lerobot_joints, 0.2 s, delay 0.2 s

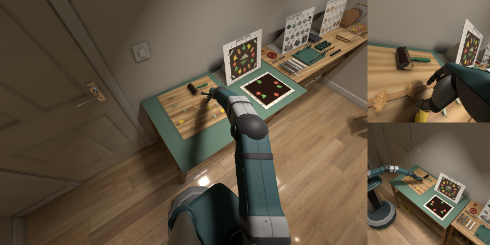R joints -58 67 59 15 22, 446 660 60, -16 18 -97, 77 64 0, 29, tips 15 16 124, 15 77 126, 7 44 74. Torso joints 653. Base. Head 58 60. Camera -25 230 788, 27 42 -87, 85 -53 0
{"j1.pos": -57.6, "j2.pos": 66.9, "j3.pos": 58.8, "j4.pos": 15.3, "j5.pos": 22.4, "grip.pos": 30, "thumb_x.pos": 15.2, "thumb_y.pos": 16.3, "thumb_z.pos": 124.2, "index_x.pos": 15.5, "index_y.pos": 76.8, "index_z.pos": 125.6, "middle_x.pos": 6.7, "middle_y.pos": 43.6, "middle_z.pos": 74.0, "t1.pos": 653.3, "forward.pos": 0.0, "left.pos": 0.0, "turn_left.pos": 0.0, "pan.pos": 58.0, "tilt.pos": 60.0}

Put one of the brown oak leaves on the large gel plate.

{"j1.pos": -59.6, "j2.pos": 71.7, "j3.pos": 52.8, "j4.pos": 16.3, "j5.pos": 23.3, "grip.pos": 30, "thumb_x.pos": 15.3, "thumb_y.pos": 16.0, "thumb_z.pos": 124.2, "index_x.pos": 15.5, "index_y.pos": 76.8, "index_z.pos": 125.6, "middle_x.pos": 6.7, "middle_y.pos": 43.6, "middle_z.pos": 74.1, "t1.pos": 653.3, "forward.pos": 0.0, "left.pos": 0.0, "turn_left.pos": 0.0, "pan.pos": 57.9, "tilt.pos": 60.0}
